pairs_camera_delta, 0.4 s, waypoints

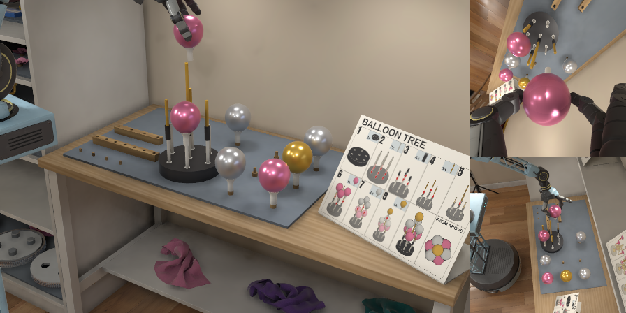R -140 -381 1867, 43 81 39, 0 -44 90, 83, tips 0 -56 176, 30 121 160, 0 50 178, -30 123 159. Camera 910, 0 -90 -43

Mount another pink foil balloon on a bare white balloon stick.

position x=-59 y=+70 z=+29 rotation rx=-0.2 ry=+16.3 rz=+8.2 grip=-2 thumb thumb_x=+0 thumb_y=+1 thumb_z=-1 index index_x=+0 index_y=+2 index_z=-2 middle middle_x=+0 middle_y=-1 middle_z=+0 ring ring_x=+0 ring_y=+0 ring_z=+0
